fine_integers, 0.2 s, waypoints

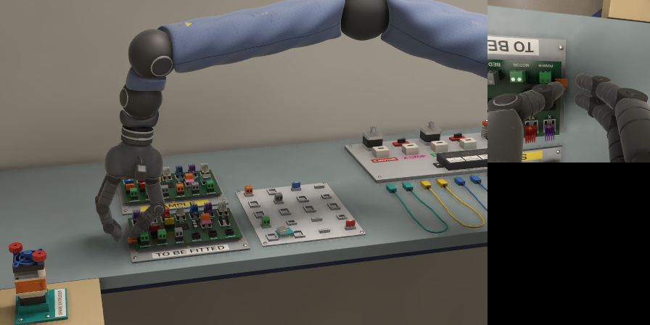R 945 145 38, 8 16 -98, 72 68 17, 16, tips 0 -19 176, 15 18 178, -15 19 178. Base. Camera 6 1234 774, 48 -79 -39, -85 -52 -1
94550,14480,3830,12264,28678,2788,1556,0,-1928,17592,1517,1843,17775,-1517,1913,17815,0,0,0

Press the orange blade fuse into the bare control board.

94845,14713,3793,12271,28660,2792,1511,0,-1918,17605,1517,1855,17770,-1517,1924,17810,2,1,2
